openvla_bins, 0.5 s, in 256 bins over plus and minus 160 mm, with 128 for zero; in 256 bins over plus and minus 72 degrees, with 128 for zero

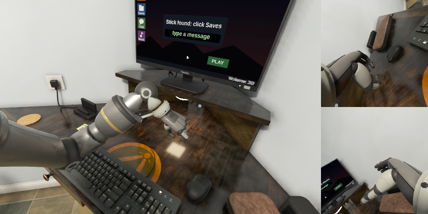R 129 150 89, 7 -45 89, 99 -11 -13, 81, tips 13 -10 103, 18 89 104, 3 90 105, -11 90 102, -24 88 86. L 63 114 547, 22 74 64, -80 -24 55, 10, tips 15 -23 90, 14 -56 92, 5 -36 62, -9 -33 55, -18 -33 50. Camera 1265, 6 -86 -50

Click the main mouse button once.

128 128 128 128 128 128 255 128 128 128 128 128 128 128 128 128 128 128 128 128 128 128 175 176 101 124 130 127 33 128 128 128 128 128 128 128 128 128 128 128 128 128 128 128
